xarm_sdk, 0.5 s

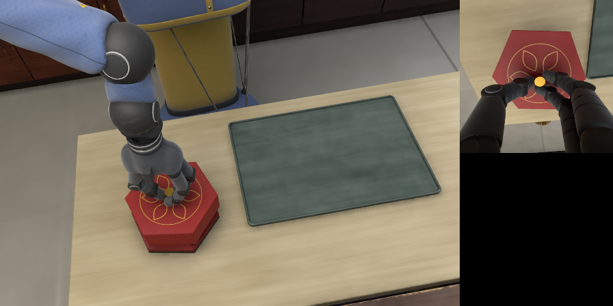R 757 -156 913, -1 0 -100, 25 97 0, 5, tips 0 -13 175, 15 20 178, -15 7 177. Camera 1248 -72 1693, -58 7 -81, 22 97 -7
arm.set_servo_cartesian([757.1, -155.6, 913.4, -179.9, -0.5, 165.5])
arm.set_gripper_position(25)
arm.move_thumb(0.0, -13.5, 175.5)
arm.move_index(15.2, 20.5, 177.6)
arm.move_middle(-15.2, 6.6, 177.0)

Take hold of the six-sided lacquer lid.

arm.set_servo_cartesian([759.2, -160.1, 911.1, -180.3, -0.7, 162.9])
arm.set_gripper_position(0)
arm.move_thumb(0.0, -4.9, 171.7)
arm.move_index(15.2, 8.5, 173.6)
arm.move_middle(-15.2, 3.9, 175.7)
